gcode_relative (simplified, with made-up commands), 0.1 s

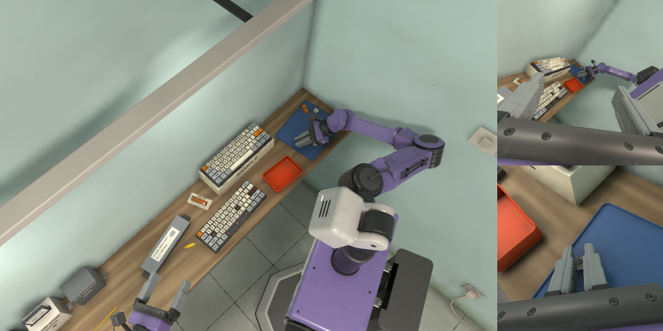R 320 -516 28, 64 36 -68, 49 -87 0, 15. L 432 206 385, 7 -99 -14, -90 -13 41, 94. Base. Camera 157 264 1376, 20 -40 -89, -91 -41 -3

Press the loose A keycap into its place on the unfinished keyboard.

T1 G91 G1 X3.5 Y6.3 Z9.6 A0.0 B0.0 C0.3 S13.2
